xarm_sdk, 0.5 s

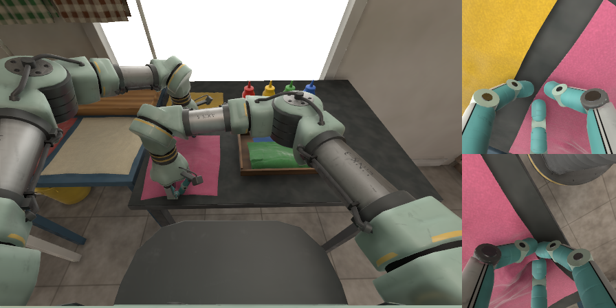R 371 157 14, -9 1 -100, -50 87 5, 7, tips 0 -10 145, 1 3 145, -18 11 145. L 617 153 16, 9 1 -100, -50 -86 -5, 15, tips 0 16 147, 14 -8 146, -13 -8 146. Base. Head 0 50. Camera 103 1 511, 64 0 -77, 0 -100 0
right.set_servo_cartesian([371.1, 156.7, 14.4, 176.9, -4.2, -149.8])
right.set_gripper_position(40)
right.move_thumb(0.0, -10.4, 145.2)
right.move_index(1.3, 2.9, 144.8)
right.move_middle(-17.6, 10.5, 144.9)
left.set_servo_cartesian([617.4, 153.3, 16.5, -177.0, -4.3, -30.2])
left.set_gripper_position(91)
left.move_thumb(0.0, 15.5, 146.5)
left.move_index(13.7, -7.8, 146.5)
left.move_middle(-13.4, -8.0, 146.3)
base.move(0.0, 0.0, 0.0)
head.move(-0.1, 50.0)

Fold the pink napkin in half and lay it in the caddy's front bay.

right.set_servo_cartesian([375.3, 157.5, 12.0, 176.9, -4.1, -149.8])
right.set_gripper_position(59)
right.move_thumb(0.0, -10.9, 145.9)
right.move_index(3.3, 1.9, 145.8)
right.move_middle(-19.7, 11.4, 146.0)
left.set_servo_cartesian([617.7, 153.4, 16.0, -177.0, -4.3, -30.2])
left.set_gripper_position(97)
left.move_thumb(0.0, 16.6, 146.7)
left.move_index(13.9, -7.7, 146.2)
left.move_middle(-13.7, -8.2, 146.4)
base.move(-0.1, -0.2, 0.0)
